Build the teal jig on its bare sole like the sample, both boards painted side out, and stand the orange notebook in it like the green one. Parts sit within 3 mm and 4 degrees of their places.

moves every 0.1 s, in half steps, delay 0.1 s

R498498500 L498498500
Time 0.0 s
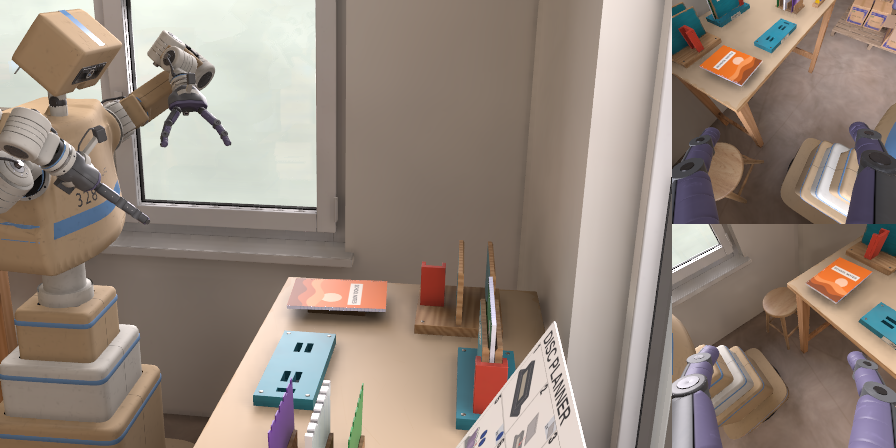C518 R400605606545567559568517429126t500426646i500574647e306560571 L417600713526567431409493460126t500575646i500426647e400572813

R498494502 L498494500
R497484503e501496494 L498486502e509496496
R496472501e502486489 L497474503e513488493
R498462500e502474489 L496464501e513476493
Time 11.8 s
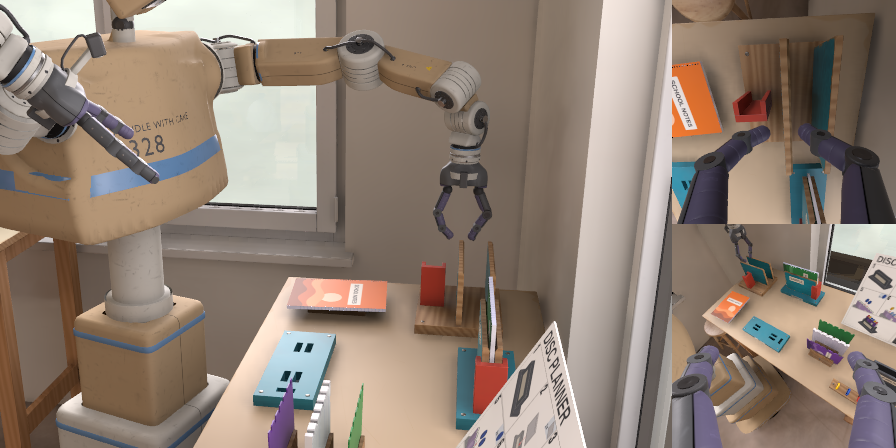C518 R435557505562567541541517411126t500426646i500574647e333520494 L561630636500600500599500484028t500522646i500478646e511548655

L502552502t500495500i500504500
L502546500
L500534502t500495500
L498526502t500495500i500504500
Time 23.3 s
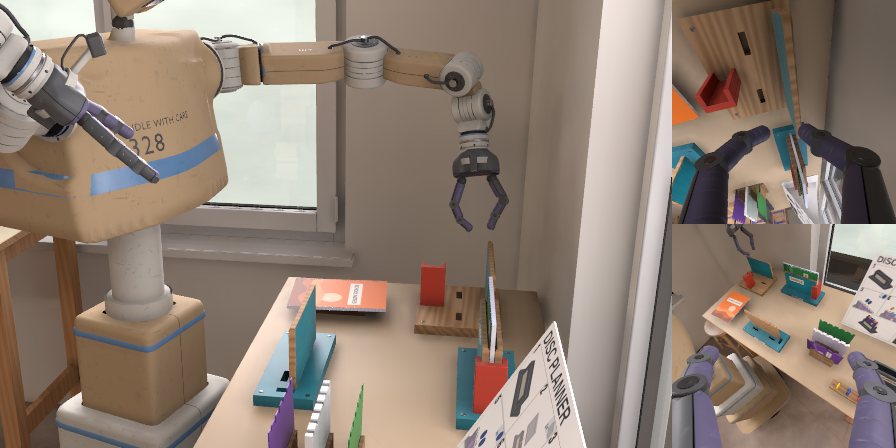C518 R435557505562567541541517411126t500426646i500574647e333520494 L573625637509593464597483481027t500522646i500478646e512550670

L512506507
hold
L496496502
hold
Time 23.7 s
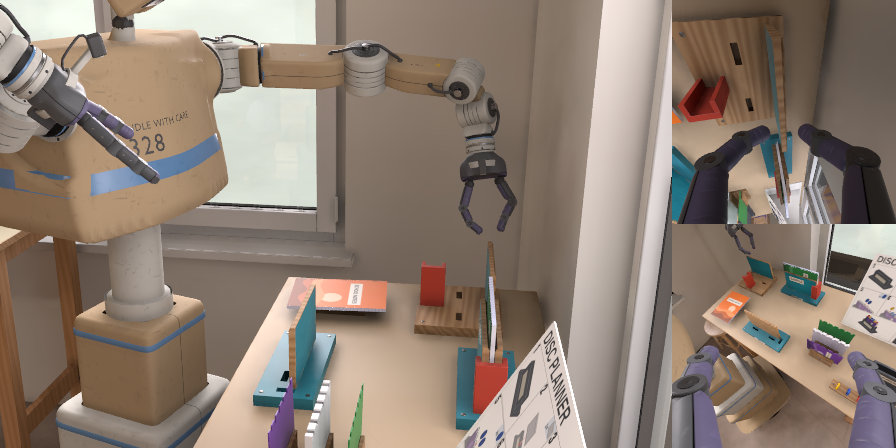C518 R435557505562567541541517411126t500426646i500574647e333520494 L576626638510593464597483485027t500522646i500478646e512551667

hold
hold
hold
L494498500
L492498500
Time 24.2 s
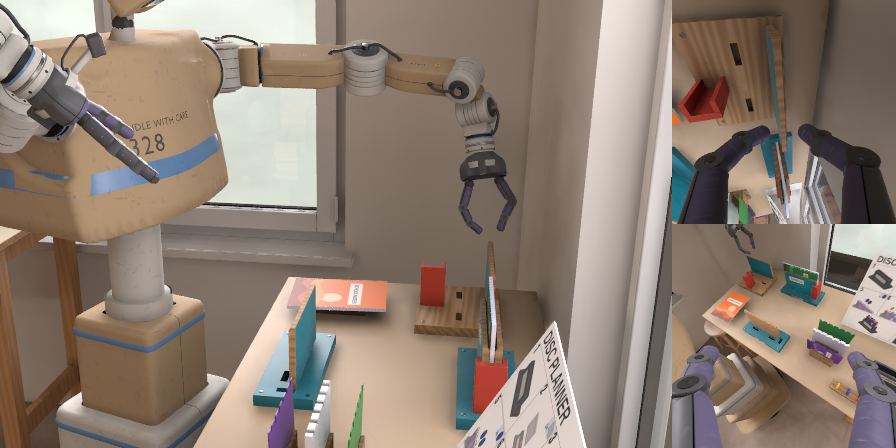C518 R435557505562567541541517411126t500426646i500574647e333520494 L576626638511593464597483485027t500522646i500478646e513551667

L492498500
hold
hold
L496508498
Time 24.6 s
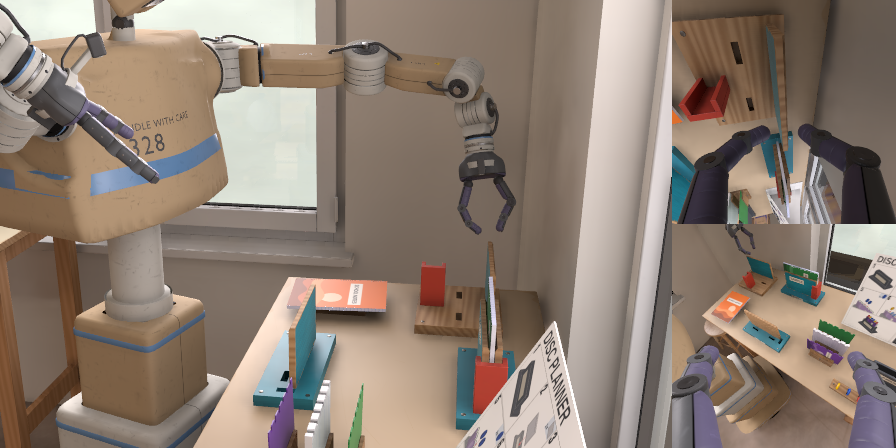C518 R435557505562567541541517411126t500426646i500574647e333520494 L575626638511593464597483485027t500522646i500478646e513551668

L498522494
L500538490
L501548486t500496500i500504500
L499544486
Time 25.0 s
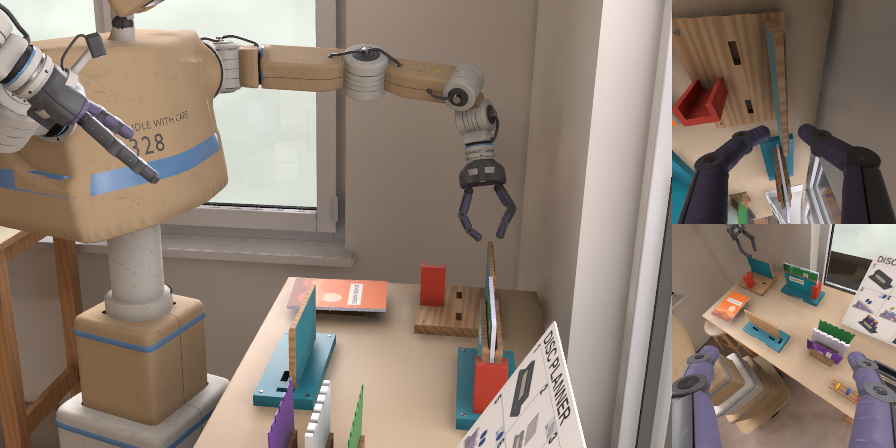C518 R435557505562567541541517411126t500426646i500574647e333520494 L575632636510593464597483485027t500522646i500478646e512556664

L500532490
L500522492t500496500i500504500
L500520494i500504500
Lt500496500i500504500
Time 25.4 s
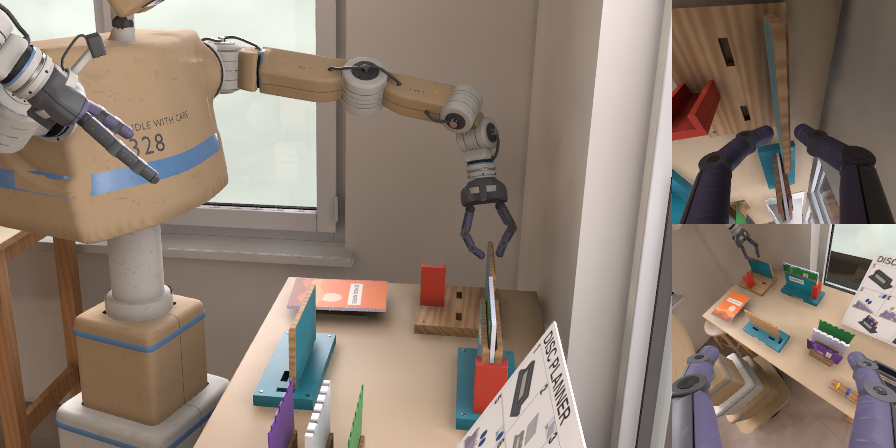C518 R435557505562567541541517411126t500426646i500574647e333520494 L576640634510593464597483485018t500517645i500483646e511561660

Lt500496500i500504500
L496498502i500504500
Lt500496500i500504500
Lt500496500i500504500
